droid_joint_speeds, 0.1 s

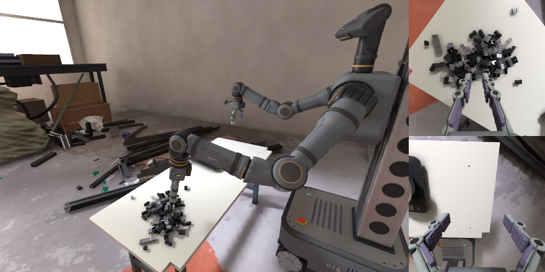R joints 57 0 59 0 -116 0, 641 -216 169, 0 0 -100, 0 -100 0, 106. L joints 27 46 75 42 -92 30, 551 521 97, 23 4 -97, 65 -75 12, 23. Torso joints 303. Camera 113 950 553, 53 -77 -35, -83 -56 -2

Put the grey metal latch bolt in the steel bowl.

[0.00, 0.00, 0.00, 0.00, 0.00, 0.00, 0.00, 0.20, 0.11, -0.55, -0.28, 0.29, -0.19, 0.78, 0.000]
